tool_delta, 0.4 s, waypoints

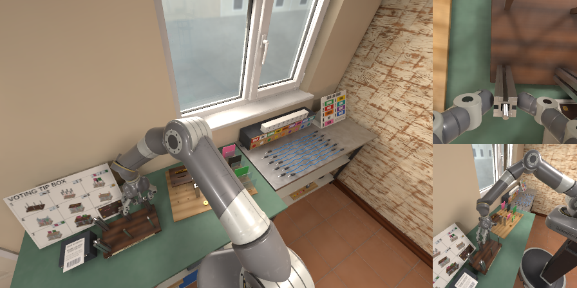R -373 820 428, -2 100 -2, -88 -3 -47, 24, tips 0 -25 175, 30 94 176, 0 23 177, -30 95 176. Base. Camera 963, 0 70 71, 100 0 0

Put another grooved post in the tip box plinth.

R500501489500499500508t500496501i500518491m500504501r500521488 B500500500
